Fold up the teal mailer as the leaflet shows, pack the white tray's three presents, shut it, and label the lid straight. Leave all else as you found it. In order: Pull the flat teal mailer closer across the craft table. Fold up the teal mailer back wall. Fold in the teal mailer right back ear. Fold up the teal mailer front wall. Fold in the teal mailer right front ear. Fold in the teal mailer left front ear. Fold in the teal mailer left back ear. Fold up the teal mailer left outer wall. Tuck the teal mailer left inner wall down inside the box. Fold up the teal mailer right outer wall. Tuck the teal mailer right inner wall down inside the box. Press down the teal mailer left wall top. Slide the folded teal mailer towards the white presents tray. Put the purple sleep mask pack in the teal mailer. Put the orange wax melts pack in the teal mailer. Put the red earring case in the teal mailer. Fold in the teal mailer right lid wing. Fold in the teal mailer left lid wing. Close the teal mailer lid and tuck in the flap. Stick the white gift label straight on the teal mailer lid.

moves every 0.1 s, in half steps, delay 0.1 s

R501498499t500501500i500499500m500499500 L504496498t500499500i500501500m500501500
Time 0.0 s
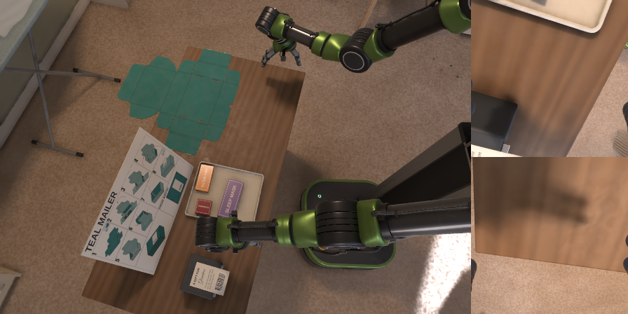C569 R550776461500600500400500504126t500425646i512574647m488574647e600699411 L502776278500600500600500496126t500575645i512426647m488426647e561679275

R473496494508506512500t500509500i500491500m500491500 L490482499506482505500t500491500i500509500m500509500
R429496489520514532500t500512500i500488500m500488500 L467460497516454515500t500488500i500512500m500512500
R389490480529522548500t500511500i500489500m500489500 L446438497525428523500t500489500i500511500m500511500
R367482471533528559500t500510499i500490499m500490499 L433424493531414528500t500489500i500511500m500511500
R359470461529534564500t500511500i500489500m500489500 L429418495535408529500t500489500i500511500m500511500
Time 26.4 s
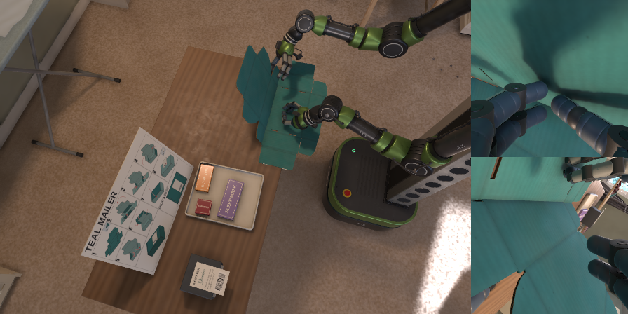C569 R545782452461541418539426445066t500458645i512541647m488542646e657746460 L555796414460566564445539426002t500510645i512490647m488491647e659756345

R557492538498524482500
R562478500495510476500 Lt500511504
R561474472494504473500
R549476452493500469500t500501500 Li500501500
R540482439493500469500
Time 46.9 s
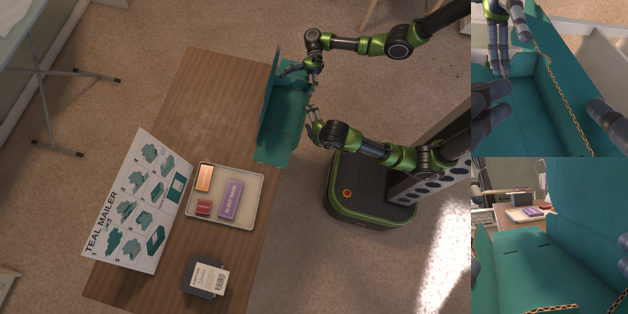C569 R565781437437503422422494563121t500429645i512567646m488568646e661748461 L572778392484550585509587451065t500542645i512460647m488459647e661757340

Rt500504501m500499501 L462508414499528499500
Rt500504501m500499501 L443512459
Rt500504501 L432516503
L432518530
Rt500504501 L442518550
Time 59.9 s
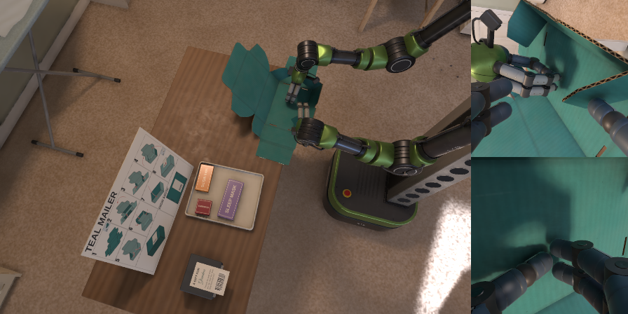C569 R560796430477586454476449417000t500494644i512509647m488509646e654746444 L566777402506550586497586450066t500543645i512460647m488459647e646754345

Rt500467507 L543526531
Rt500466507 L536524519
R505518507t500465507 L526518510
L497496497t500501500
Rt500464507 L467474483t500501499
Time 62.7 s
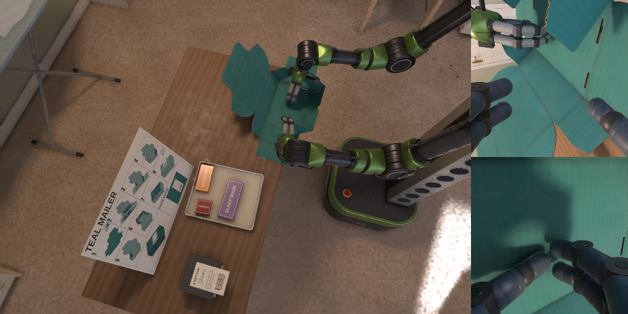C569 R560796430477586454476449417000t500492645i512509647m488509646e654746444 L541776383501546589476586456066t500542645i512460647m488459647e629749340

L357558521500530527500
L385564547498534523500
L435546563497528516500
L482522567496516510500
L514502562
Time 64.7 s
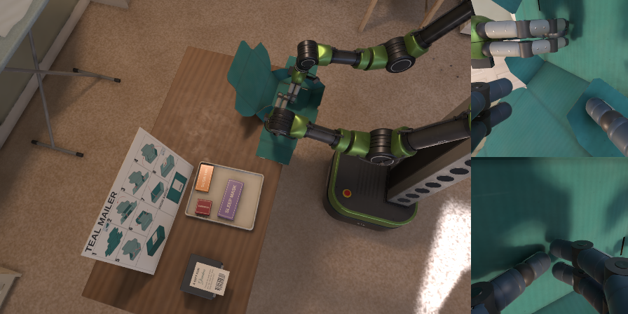C569 R560796430477586454476449417000t500492645i512509647m488509646e654746444 L543779414517548586464584460064t500541646i512460647m488459647e623745351

L483526536
L487518523
L501496496t500501499
L517476467
L519464434
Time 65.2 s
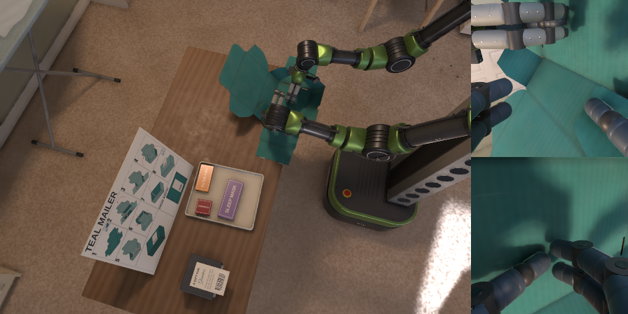C569 R560796430477586454476449417000t500492645i512509647m488509646e654746444 L541781416517548586464584460064t500541645i512460647m488459647e621744353

L512466416t500502500
L491478408
L477492415500500503500
L476500440
L486502468
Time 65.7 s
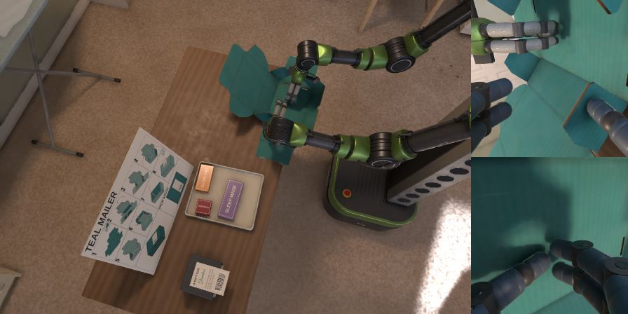C569 R560796430477586454476449417000t500492645i512509647m488509646e654746444 L540777400516548586463584460066t500542645i512460647m488459647e622745347

hold
hold
hold
hold
L488482460519486482500t500496500i500503500m500503500
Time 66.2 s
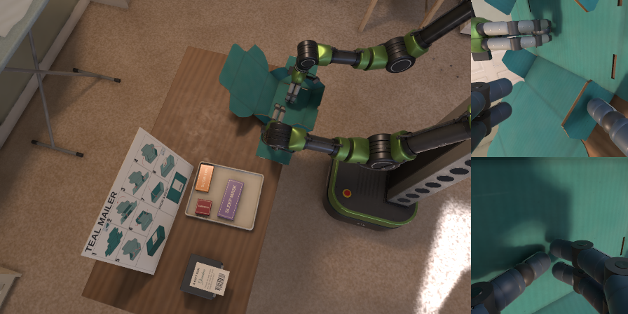C569 R560796430477586454476449417000t500492645i512509647m488509646e654746444 L539777398516548586463584460066t500542645i512460647m488459647e622745346

L476462419537472466500t500494500i500504500m500504500
L468436390553458451500t500497500i500502500m500503500
L469414385560454446500t500494499i500505499m500505499
L472398391561452445500t500501500i500500499m500501500
L477390398561452445500i500499500m500499500
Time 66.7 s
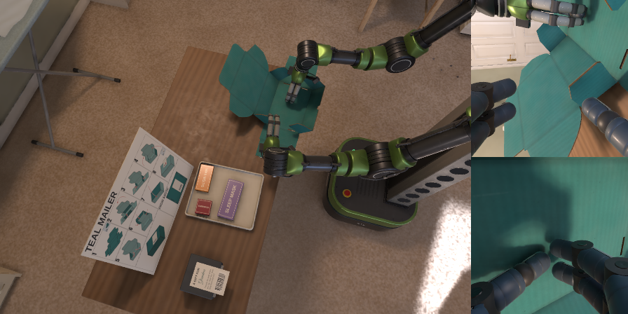C569 R560796430477586454476449417000t500492645i512509647m488509646e654746444 L534764381502517599496599483055t500536645i512464646m488464646e619743336

L488394400561452442500
L504412406562452443500m500499500
L538472429562452443500
L569536460562452443500
L594590488562452443500
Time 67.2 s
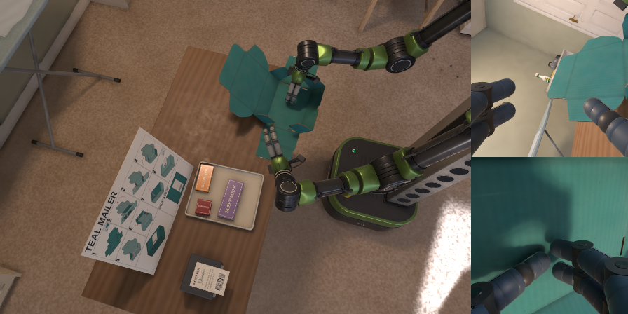C569 R560796430477586454476449417000t500492645i512509647m488509646e654746444 L535751364470483594532591527060t500539645i512462647m488463647e630748330

L604614505562452443500
L608624512562452443500
L608626515562452443500
L608626515562452443500
L607626513562452443500
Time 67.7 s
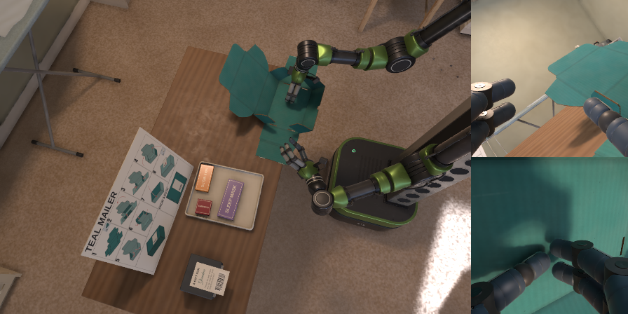C569 R560796430477586454476449417000t500492645i512509647m488509646e654746444 L554774364433468567545554571060t500539645i512462647m488463647e663757338

L605624515561452445500
L597624515561450445500
L565626521561450442500
L529624524558454445500
Rt500465506 L507596520542466457500
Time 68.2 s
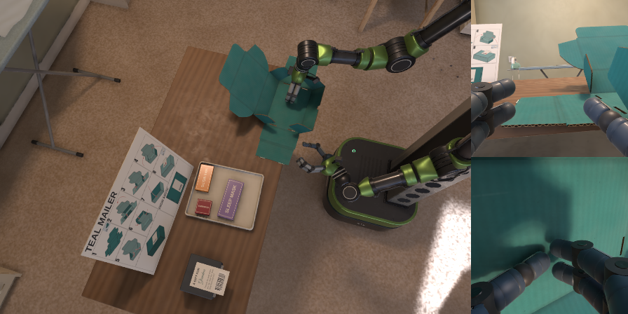C569 R560795430477586454476449417000t500492645i512509647m488509646e654746444 L569797367406479528528504596060t500539645i512462647m488463647e684755341

hold
hold
hold
hold
hold
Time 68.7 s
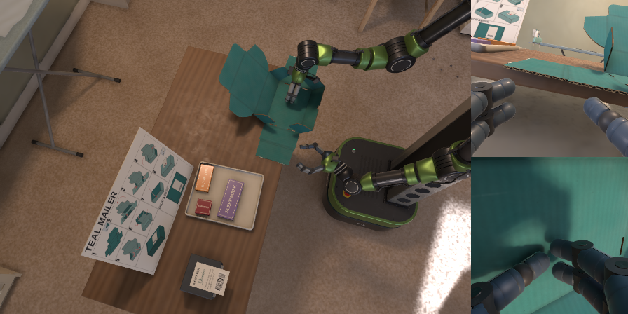C569 R560795430477586454476449417001t500491645i512509647m488509646e654746444 L569805367402487518519491598060t500539645i512462647m488463647e684755339

L475498513
L454498521
L435494530
L431492532497500503500
L444480522483500509500
L464468513465502517500
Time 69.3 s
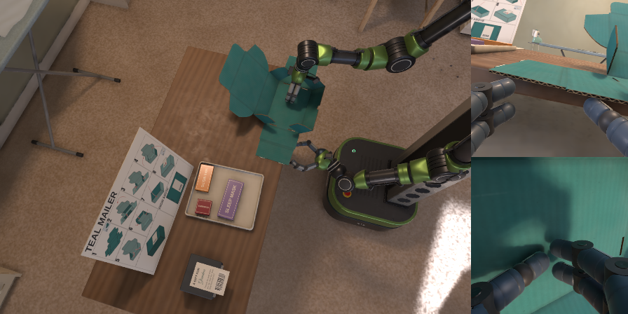C569 R560795430477586454476449417001t500491645i512509647m488509646e654746444 L560804371403487518519492598060t500539645i512462647m488463647e675756339

L480460507453506528500i500501500
L485454505449508535500
L483454506450510541500i500503500
L483454509450514543500
L484452515446520548500t500500501i500503500
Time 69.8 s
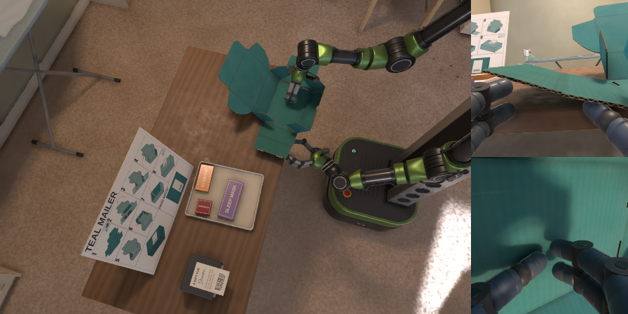C569 R559795431476586455476450417003t500489645i512509647m488509646e654746444 L557797372407474528522524595060t500539645i512461647m488463647e674757340

L491450519440526551500i500503500
L495450523436530553500
Rt500469505 L499450528433534553500i500503500
Rt500469506 L500454533435538551500i500500501
L502456537433540550500i500499500
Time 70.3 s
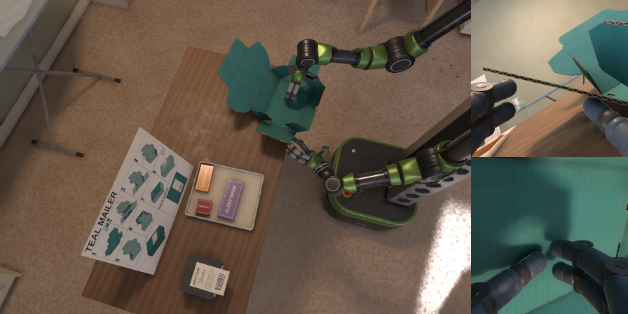C569 R559795431476586455476450417003t500489645i512509647m488509646e654746444 L556788377426462556521566572058t500539646i512464647m488463647e669757340

Rt500470506 L502462540433544547500
L502464542433544544500
L505470545431546540500
L508472548430546536500
Rt500471506 L513478555425542532500
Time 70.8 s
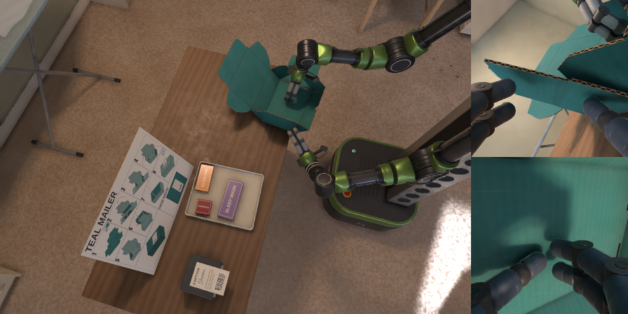C569 R559795431477586455476450417003t500489645i512509647m488509646e654746444 L557781385458477588510595530059t500538646i512463647m488463647e662757339

L514482556429534527500t500501500
L507492525465514509500
L496500486509494487500
Rt500472506 L488512451545478465500
L483522433558470450500
